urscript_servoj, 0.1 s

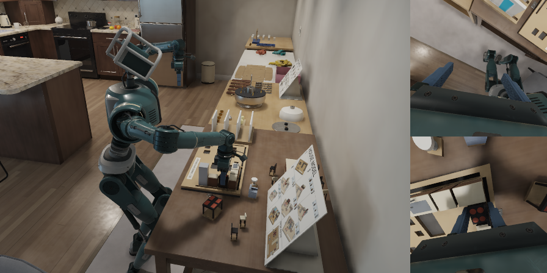R joints 111 57 -123 101 -82 74 54, 459 -314 59, 0 -1 -100, -26 -97 1, 41. L joints 19 119 18 123 -45 103 -142, 254 330 322, 0 0 -100, 0 -100 0, 110. Torso joints 370. Base. Camera 298 -1438 855, 6 89 -46, 100 -6 1
servoj([1.9352, 0.9973, -2.1416, 1.7612, -1.4255, 1.2898, 0.9497]) # right
rq_move(160) # right
servoj([0.3323, 2.0845, 0.3066, 2.1439, -0.7805, 1.7897, -2.4823]) # left
rq_move(0) # left
set_torso([0.370])
set_base([0.000, 0.000, 0.0000])

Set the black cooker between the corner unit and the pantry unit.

rq_move(148) # right
set_base([0.000, 0.000, -0.0004])
